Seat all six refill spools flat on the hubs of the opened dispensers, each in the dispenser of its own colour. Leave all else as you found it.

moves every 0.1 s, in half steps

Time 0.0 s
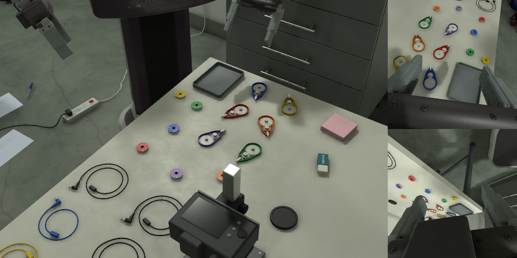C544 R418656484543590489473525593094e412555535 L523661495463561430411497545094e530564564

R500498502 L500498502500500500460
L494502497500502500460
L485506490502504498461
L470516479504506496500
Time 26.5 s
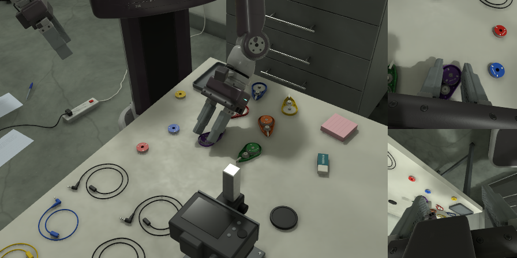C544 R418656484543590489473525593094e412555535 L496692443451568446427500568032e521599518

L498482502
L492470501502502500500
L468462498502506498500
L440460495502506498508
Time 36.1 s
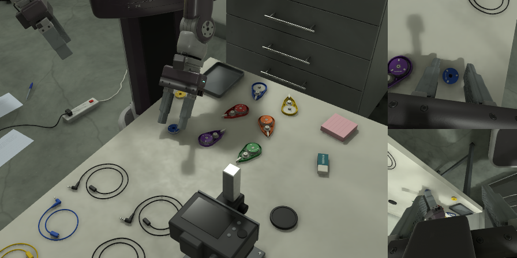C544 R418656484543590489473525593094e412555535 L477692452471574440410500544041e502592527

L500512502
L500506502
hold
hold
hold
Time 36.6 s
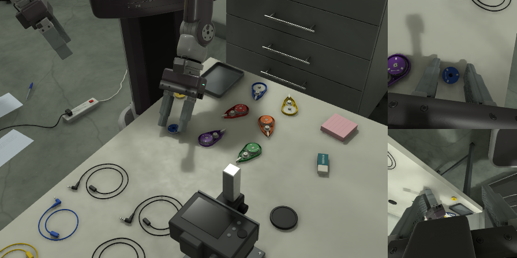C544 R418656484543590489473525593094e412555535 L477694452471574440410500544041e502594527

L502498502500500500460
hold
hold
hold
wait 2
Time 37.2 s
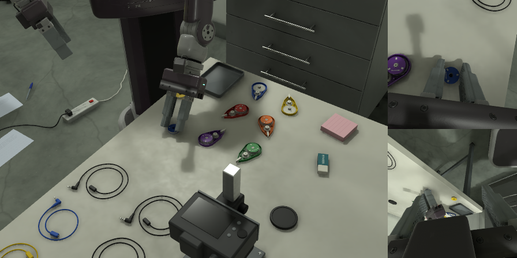C544 R418656484543590489473525593094e412555535 L477694452471574440410500544027e502594526

L504484504
L507468507
L524456519
L543456533500502500500
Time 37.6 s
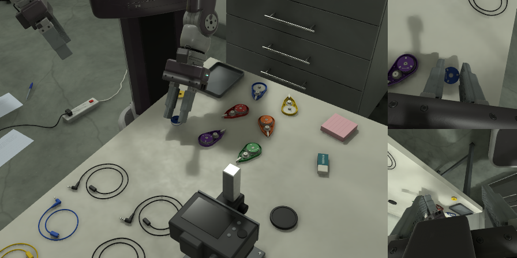C544 R418656484543590489473525593094e412555535 L481687454471574439410500544027e504589529

L565464545500504500500
L578474555
L586488560502502500500
Re502500500 L588494562502502500500e554472518
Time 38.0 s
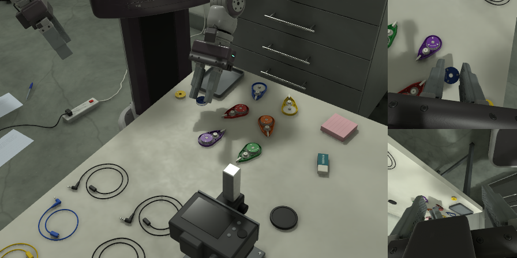C544 R418656484543590489473525593094e412555535 L497682465469574440411500546027e513580535

L588502562
L586506560500502500500
L586510560500504500500
L588514560
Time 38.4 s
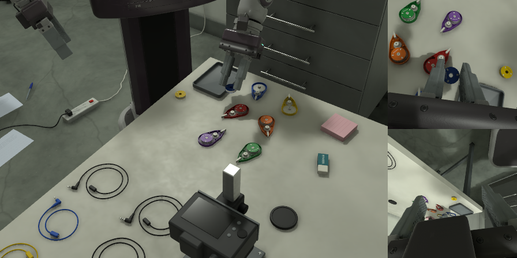C544 R418656484543590489473525593094e412555535 L514684477468574440412500548027e525577539

L586518560
L580522555502502498500
L565524545
L549522534500502500500
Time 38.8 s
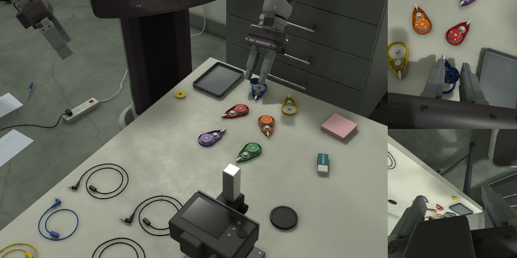C544 R418656484543590489473525593094e412555535 L529688487467574441413500549027e538579542

L526516521
L511508511
hold
hold
hold
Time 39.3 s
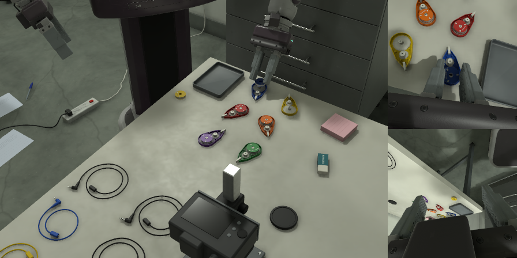C544 R418656484543590489473525593094e412555535 L532690489467574441413500549027e541581542

hold
L500500500
L498502498500498500500
L496500498
L496500500
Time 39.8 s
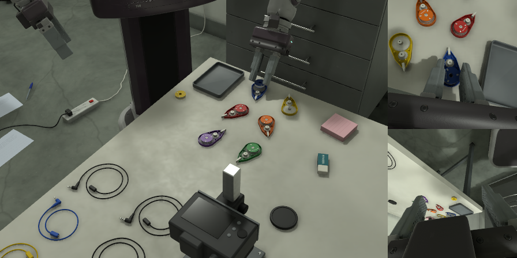C544 R418656484543590489473525593094e412555535 L531690488467574441412500548027e541581542

L498502500
L500504502
L502506502
L502506502
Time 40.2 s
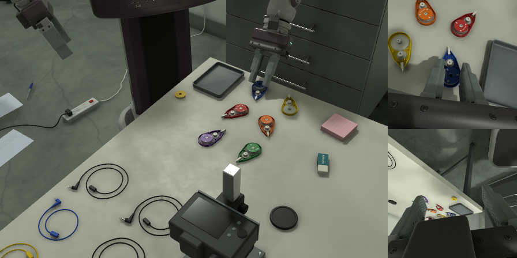C544 R418656484543590489473525593094e412555535 L531691488467574441412500548027e541582541

L500504502
hold
hold
hold
L500504502
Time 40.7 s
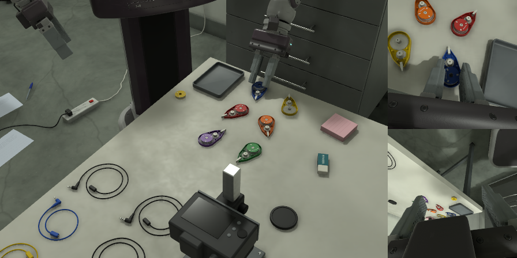C544 R418656484543590489473525593094e412555535 L531692488467574441412500548027e541583541

L500506502
hold
hold
hold
L500498502500500500510
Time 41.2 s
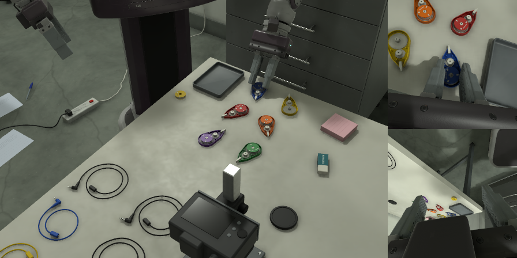C544 R418656484543590489473525593094e412555535 L531693488467574441412500548027e541583541

L500498502500500500505
L500500502
hold
L500492502
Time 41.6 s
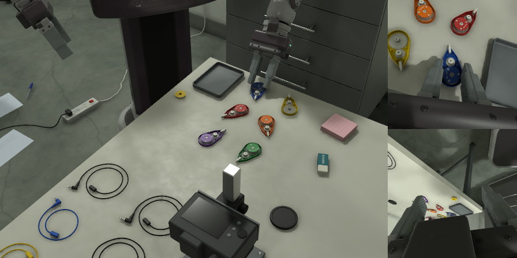C544 R418656484543590489473525593094e412555535 L531693488467574441412500548032e541583541

L498480502500502500500
L484466500500506500500
L464456498500506500500
L440458495500506500508
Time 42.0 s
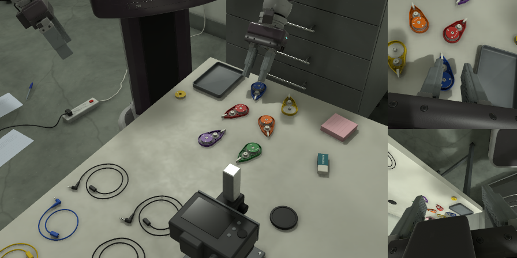C544 R418656484543590489473525593094e412555535 L526685488466574442414500551036e538578543

L420468493500508500500
L408482492500508500500
L402492493500508500500
L402500493500508502500
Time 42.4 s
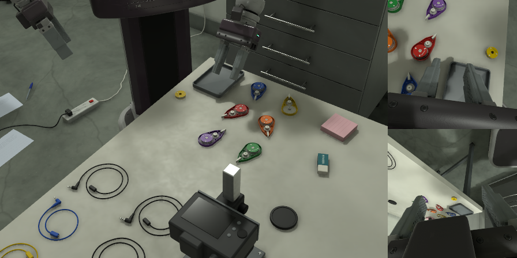C544 R418656484543590489473525593094e412555535 L507683486463575444417500555040e526574543

L404504493500508502500
L404512493500508502500
L406518494498508500500
L420522495500506500500
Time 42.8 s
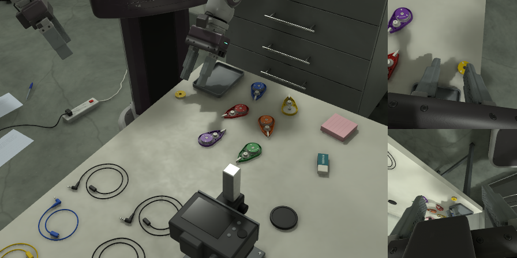C544 R418656484543590489473525593094e412555535 L487686485461575446420501560040e513577541

L440522497500506502500
L462516500
Re500500500 L482508500e487508487
L494502501
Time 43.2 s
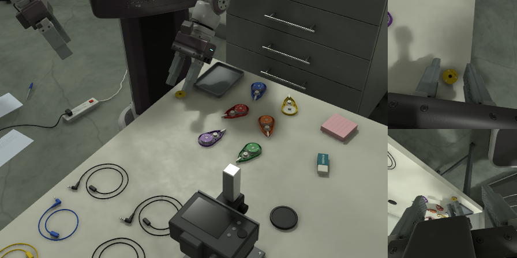C544 R418656484543590489473525593094e412555535 L480689484459574447421500561040e508580539

hold
hold
hold
L502506502
L502514502
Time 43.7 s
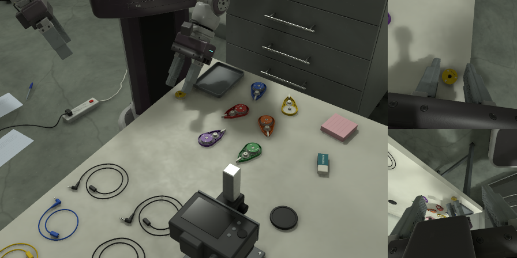C544 R418656484543590489473525593094e412555535 L480690484459574447421500561040e508581538

L502518502
L502518502
L502512502
L502506502
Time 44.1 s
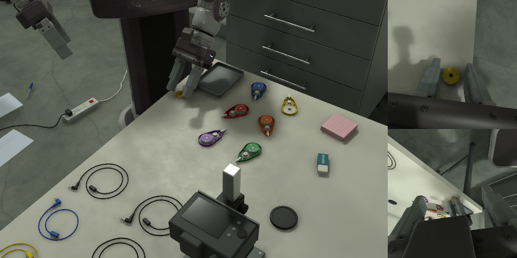C544 R418656484543590489473525593094e412555535 L480693484459574447421500561040e507584536

hold
hold
L500498502500500500460
hold
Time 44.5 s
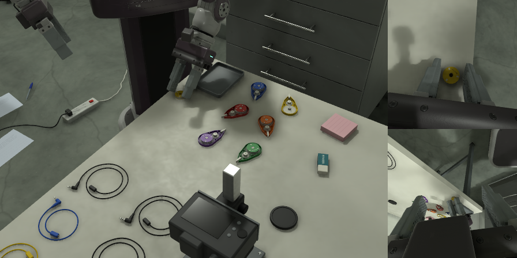C544 R418656484543590489473525593094e412555535 L480694484459574447421500561027e507584536

hold
hold
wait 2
L504484500500496500500
L510468499500490500500
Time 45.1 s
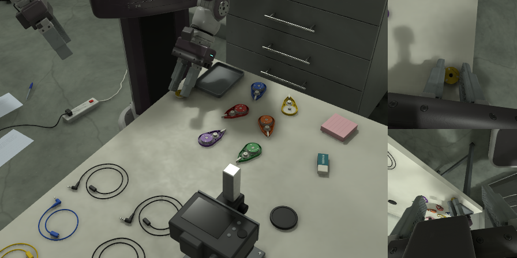C544 R418656484543590489473525593094e412555535 L481692484460574446420500560027e507583536

L533456496500486500500
L558456488500484500500
L583464479500484500500
L599474477500482500500
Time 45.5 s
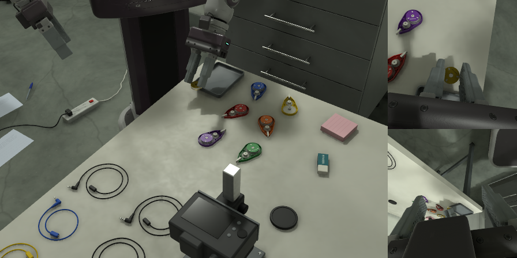C544 R418656484543590489473525593094e412555535 L494684480466574442414499551027e513577540

L608486474500482498500
L610492474500482498500
L610498474498482498500
L610502474498480500500
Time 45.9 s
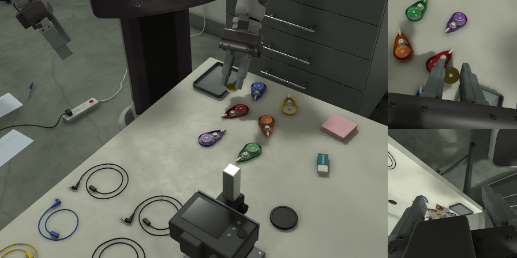C544 R418656484543590489473525593094e412555535 L516683475473574439408500539027e524576540

L610508474500480500500
L607512476500482498500
L605516475500482498500
L601520477498482498500
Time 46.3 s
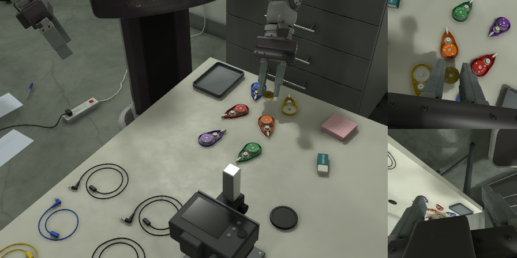C544 R418656484543590488473525593094e412555535 L537686469481574436404499527027e535580537

L583520481498484498500
L562518487500486498500
L535510492
L516506498500496500500
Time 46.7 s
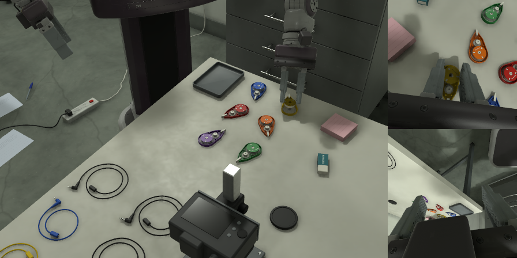C544 R418656484543590489473525593094e412555535 L548689466486575435402500520027e541585535

L504500500498498500500
hold
L500498502
hold
hold
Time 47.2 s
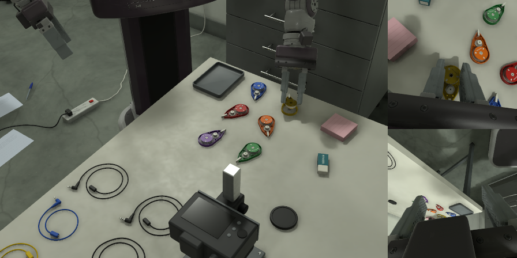C544 R418656484543590489473525593094e412555535 L548689466487574434402500519027e542586535

L498502502
L496506502
L498506502
L500506500
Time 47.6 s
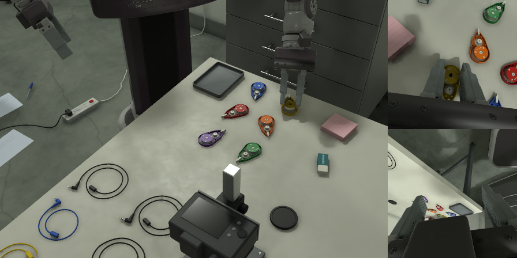C544 R418656484543590489473525593094e412555535 L548691466487574434402500520027e541586535

L500506502
L500506502
hold
hold
hold
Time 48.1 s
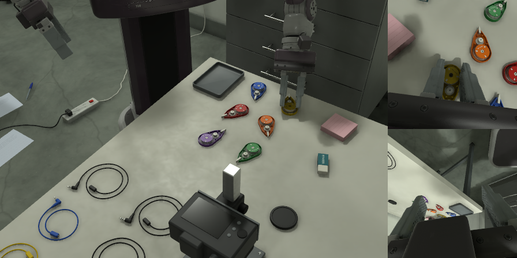C544 R418656484543590489473525593094e412555535 L548692466487574434402500520027e542588534

L500504502
L500506502
hold
hold
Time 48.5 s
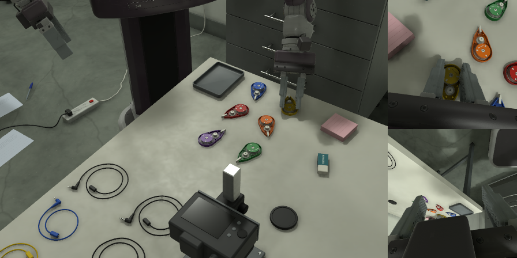C544 R418656484543590489473525593094e412555535 L548693466487574434402500520027e542588534

L500498502
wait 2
L500498500500500500510
L500498500500500500505
L500498502
hold
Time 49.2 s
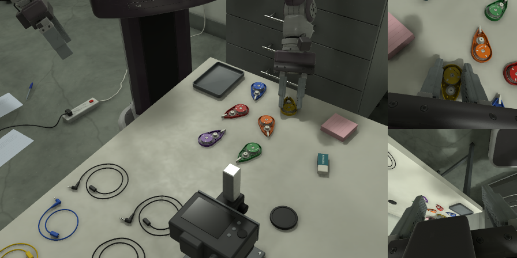C544 R418656484543590489473525593094e412555535 L548693466487574434402500520032e542588534

hold
L502488502
L502474504
L501454510
L502438516500500500540
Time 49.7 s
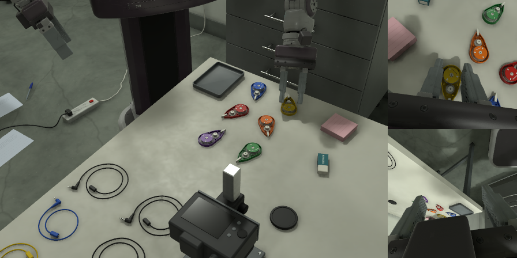C544 R418656484543590489473525593094e412555535 L548688467487574434402500519032e541584536

L505426527500500500540
L506422539500500500540
L507428547500500500524
L509436549
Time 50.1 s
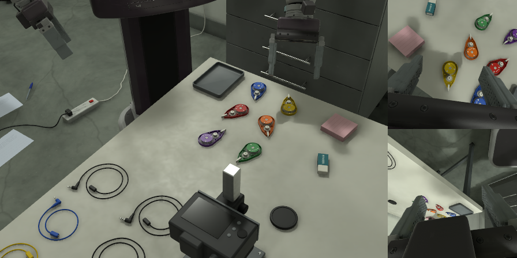C544 R418656484543590489473525593094e412555535 L550673474488574434402501519094e539572546

L507452545
L506468535
L504484521
hold
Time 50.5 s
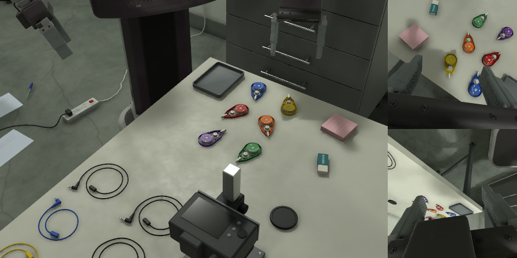C544 R418656484543590489473525593094e412555535 L551665481487574434402500519094e538566553

L500498502
hold
hold
hold
